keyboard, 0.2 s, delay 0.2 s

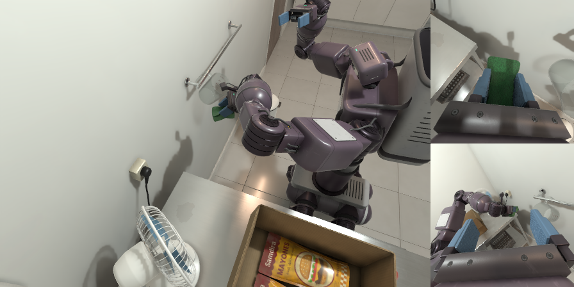R 287 492 994, -80 7 -59, -55 28 79, 94. L 0 737 745, -73 68 -5, -4 3 100, 41. Camera 999, -4 80 60, 100 5 0

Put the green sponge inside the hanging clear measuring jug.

L> d15 r9 w40 e6 l1 x2
